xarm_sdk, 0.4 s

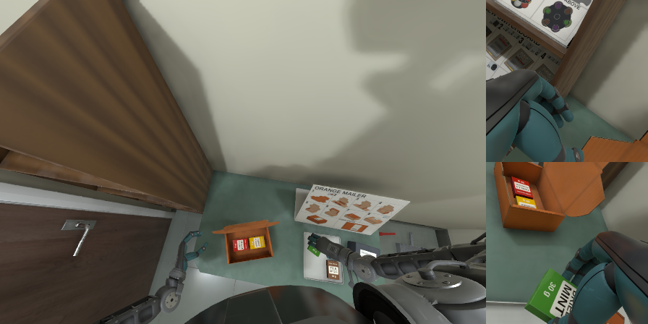R 47 -335 941, 1 0 -100, 72 70 1, 50, tips 15 11 125, 21 76 125, 4 76 125, -13 75 122. L 193 179 1008, 31 -81 -50, -93 -37 1, 36, tips 15 -21 125, 21 -72 125, 4 -73 125, -13 -73 122. Base. Head -12 69. Camera 215 -12 1810, 35 -8 -93, -21 -98 0
right.set_servo_cartesian([47.3, -334.9, 940.6, 179.7, 0.2, 134.1])
right.set_gripper_position(439)
right.move_thumb(14.8, 11.2, 124.5)
right.move_index(20.6, 75.8, 125.4)
right.move_middle(3.9, 75.7, 125.1)
right.move_ring(-12.5, 74.9, 121.6)
left.set_servo_cartesian([192.7, 178.6, 1007.8, 179.1, -60.2, -67.8])
left.set_gripper_position(319)
left.move_thumb(14.9, -21.3, 124.6)
left.move_index(21.2, -72.0, 125.0)
left.move_middle(3.9, -72.7, 125.4)
left.move_ring(-12.8, -73.0, 121.9)
base.move(0.0, 0.0, 0.0)
head.move(-12.1, 68.8)

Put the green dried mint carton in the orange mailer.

right.set_servo_cartesian([78.1, -256.5, 942.5, 179.7, 0.2, 116.6])
right.set_gripper_position(309)
right.move_thumb(14.4, 29.3, 122.5)
right.move_index(20.3, 65.2, 123.5)
right.move_middle(4.1, 70.6, 123.8)
right.move_ring(-12.0, 72.1, 120.7)
left.set_servo_cartesian([192.5, 178.8, 1007.7, 179.1, -60.2, -67.8])
left.move_thumb(15.1, -21.4, 124.6)
left.move_index(21.2, -72.1, 125.0)
left.move_ring(-12.8, -73.5, 121.8)
